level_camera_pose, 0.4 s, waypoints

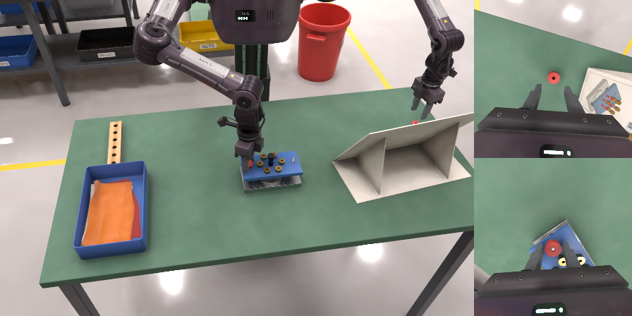R 22 925 879, 0 100 0, 37 0 93, 39. L 657 937 1145, 0 100 0, 31 0 -95, 46. Base. Camera 1872, -1 72 70, 100 1 0
R506731470500600500537500593039 L664734536500600500531500405046 B500500500

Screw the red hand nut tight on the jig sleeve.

R506731470500600500470500595039
